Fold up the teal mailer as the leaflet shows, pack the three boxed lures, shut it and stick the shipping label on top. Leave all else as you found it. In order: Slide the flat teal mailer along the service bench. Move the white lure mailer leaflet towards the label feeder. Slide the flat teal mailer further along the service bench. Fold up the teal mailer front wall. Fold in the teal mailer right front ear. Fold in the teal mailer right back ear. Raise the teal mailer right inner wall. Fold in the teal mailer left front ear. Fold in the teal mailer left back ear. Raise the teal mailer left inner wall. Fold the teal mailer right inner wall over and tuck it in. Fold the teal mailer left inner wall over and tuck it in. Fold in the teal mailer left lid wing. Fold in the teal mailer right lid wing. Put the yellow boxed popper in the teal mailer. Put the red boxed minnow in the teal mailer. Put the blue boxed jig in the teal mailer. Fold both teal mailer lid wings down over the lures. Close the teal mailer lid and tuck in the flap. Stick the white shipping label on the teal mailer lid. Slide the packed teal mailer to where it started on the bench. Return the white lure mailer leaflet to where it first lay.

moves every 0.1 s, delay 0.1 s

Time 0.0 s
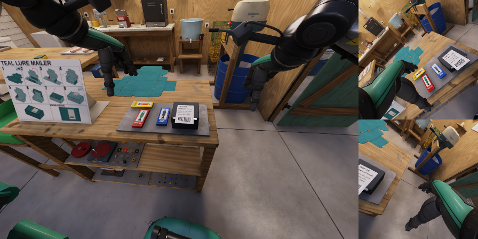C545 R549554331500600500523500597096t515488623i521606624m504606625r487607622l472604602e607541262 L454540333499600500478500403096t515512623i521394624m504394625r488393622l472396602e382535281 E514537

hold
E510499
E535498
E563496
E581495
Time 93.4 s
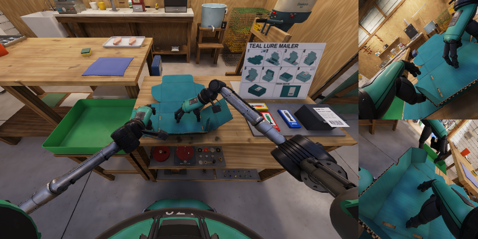C550 R509621351498600499400498498094t515493624i524601625m505602625r490541566l478539560e578578285 L466607341500591541494541409049t514484624i523421625m506420625r490460564l479460558e397588248 E500546

L532503503489502501500t500512501i501495500m500496501r500500502l500500502
L527506497493500501500t500520502l500500502
Rm500503501 L521506494t500522501m500494501r500500502l500500502
Rm500502501 L513506493t501513500r500500502l500501501
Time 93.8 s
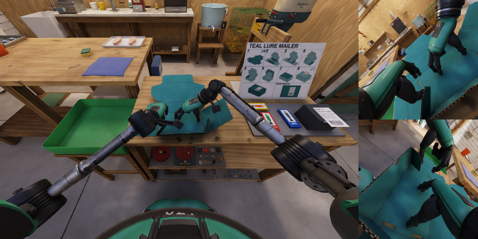C550 R509621351498600499400498498094t515493625i524601625m506603625r490541566l478539560e577578285 L479608342501596527490527404047t514483624i524421625m506421625r490460564l479460558e408592259 E500546

L505504496
L489497505501500499500t502503500l500500501
L474492511503500499500t501500500
Rm500501501 L461493506508500499500t501498500e464485481
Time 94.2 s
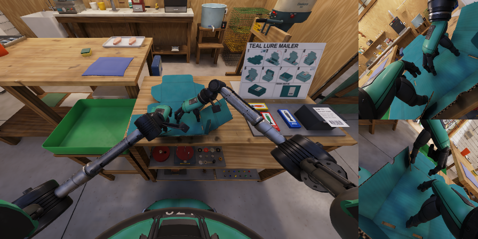C550 R509621351498600499400498498094t515493625i524601625m506603625r490541566l478539560e577578285 L480609341502596527490527404060t515495624i524420625m506420625r490460566l479461559e409593258 E500546

Rt500499500 L457495501512502498500t500497500i500503500m500503500e455479471
L459495512510509498500t500491500i500509500m500509500e455470480
Rm500501501 L465492528505516497500t499487500i500510500m500505500e460462496
L467490539503519497500t499487500i500504500m500505500
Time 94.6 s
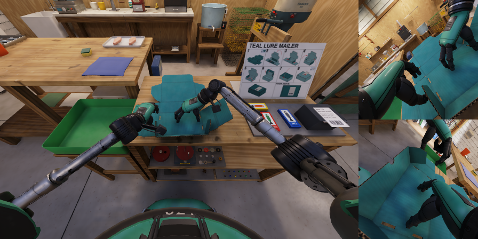C550 R509621351498600500400498499094t515492624i524601625m506602625r490541566l478539560e578578285 L465606344505592539485539409052t516490624i524423625m506424625r490460566l479461560e393584250 E500546

L468490540502519497500t500499500m500501500
L471492537502517497500t501492499i499505500m500507499r500500499l500500499
L474494534502514496500t500499500i500502500m500502500r499500500l500501500
Rm500501501 L478498531502513497500t500496500
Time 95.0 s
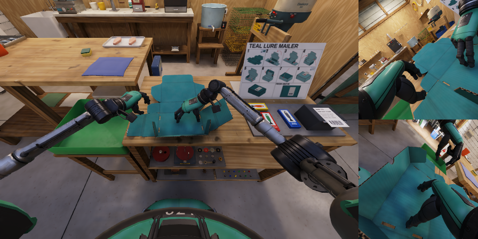C550 R509621351498600500400498499094t515492624i524601625m506602625r490541566l478539560e578578285 L451602360520590538462543418033t515478624i523431625m506431625r490460566l478461559e381565256 E500546

L483505528504511497500t500491499i500504499m500504499r500500499l501500499
L487511526505508497500t500501500i500499500m500500501r501500500l501500500
Rm500500501 L490514525505507497500t500501501i500499501m500499501e512513513
Rt500501500 L496519525507508496500t500503501r500500501l500500501e524536509
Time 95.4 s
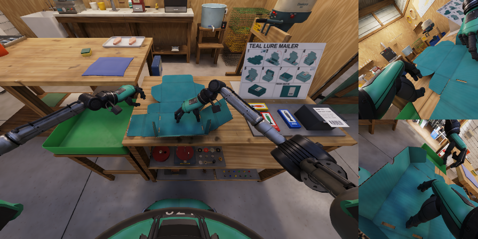C550 R509621351498600500400498499094t515492624i524601625m506602625r490541566l478539560e578578285 L444604371529587539452549427028t515475624i524431625m506432625r490460566l479461559e382563263 E500546

L506532523511508495500m500499500e542558504
L512537518512506495500
L516529510508503498500
Rt499501500 L519514504
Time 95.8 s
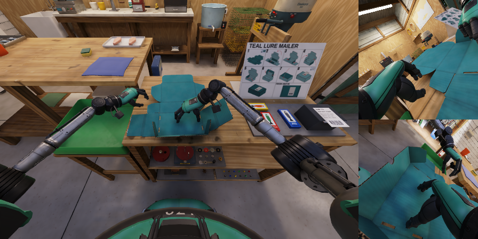C550 R509621351498600500400498499094t515492624i524601625m506602625r490541566l478539560e578578285 L447614379539580546449560438031t515476625i524430626m506430626r490460566l479461560e396580264 E500546

L519503501
Rm500499500 L518499498
L514492495498500501500t501502500
L511484493496500503500
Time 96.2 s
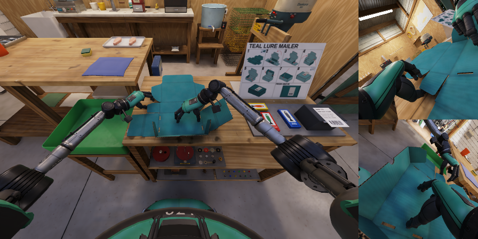C550 R509621351498600499400498499094t515492624i524601625m506602625r490541566l478539560e578578285 L455617380539579548448562440031t513476624i524430626m506430626r490460566l479461560e399582265 E500546

L514477492495500504500t503500500
L519475494494501505500
Rt500502501m500500502 L524477497493501506500t504499500
L529481500491500507500
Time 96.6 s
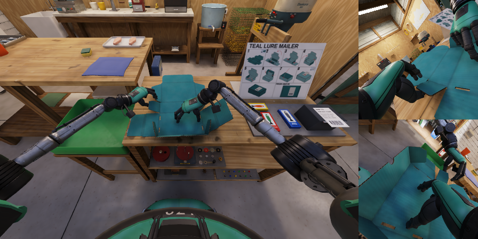C550 R509621351499600499400499499095t515492624i524601625m506602624r490541566l478539560e578578285 L460609377535584543445555437032t514477624i524430626m506430626r490460566l479461560e392572269 E500546

Rt500502501 L532488502491500507500e511488523
Rm500499501 L533496504491499507500
L533504506492500507500t501498500
L529510507493500505500
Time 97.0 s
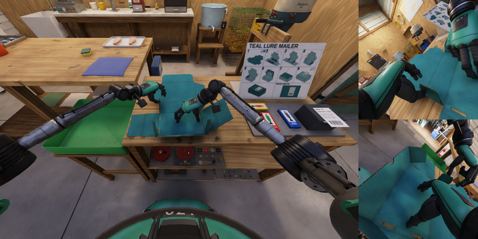C550 R509621351498600499400498499094t515493624i524601625m506602625r490541566l478539560e578578285 L472604377526591532440541431033t516478624i524430626m506430626r490460566l479461560e396566278 E500546

L522513506496500503500t501497500
Rm501499502 L514511505
Rm501498502 Lt500498500
L501503501
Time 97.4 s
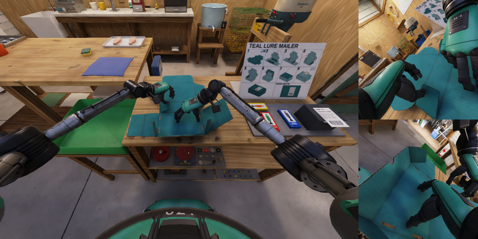C550 R509621351498600499400498499094t515493624i524601625m506602625r490541566l478539560e577578285 L481609379521594526438533429031t516476625i524430626m506430626r490460566l479461560e404568284 E500546

hold
L500501501
hold
Rm500498501 Lt499501500
L501502502
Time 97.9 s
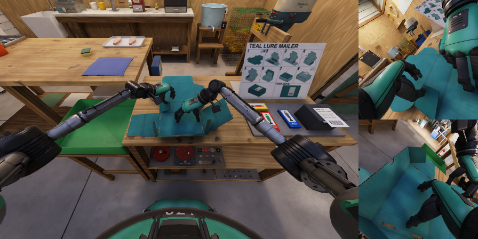C550 R509621351498600500400498499094t515493624i524601625m506602626r490541566l478539560e578578285 L481609379521594526438533429030t516475625i524430626m506430626r490460566l479461560e405568284 E500546

Rt500502500 L501503502
L491495498501500499500
L477485494503500497500t499501500
L462484493506500495500
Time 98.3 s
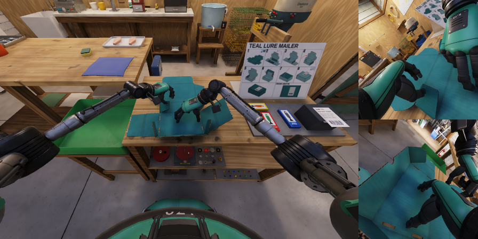C550 R509621351498600499400498499094t515492624i524601625m506602625r490541566l478539560e577578285 L479608379522594527439535429030t515476624i524430626m506430626r490460566l479461560e404568284 E500546

Rt499502500 L454492493508500493500t500501500i500499500m500499500
L461490488507495494500t500506500i500494500m500494500
L476480480505489496500t500512500i500488500m500488500
Rm500498501 L485479471504485498500t500514500i500486500m500486500
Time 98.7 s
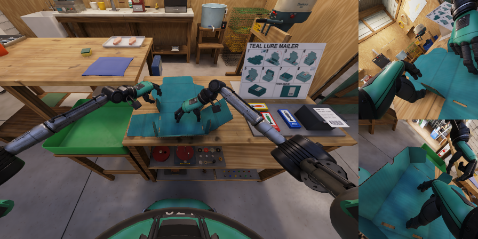C550 R509621351498600499400498499094t515492624i524601625m506601625r490541566l478539560e578578285 L464602374527588538445547430038t515480625i524426626m506426626r490460566l479461560e391566273 E500546

L485487463504483499500
R502503499t500502501 L483497457505482499500
R501495499 L482504452505482498500
R499486507499501498500t500503501i500499500m501495500 L482507450505482498500
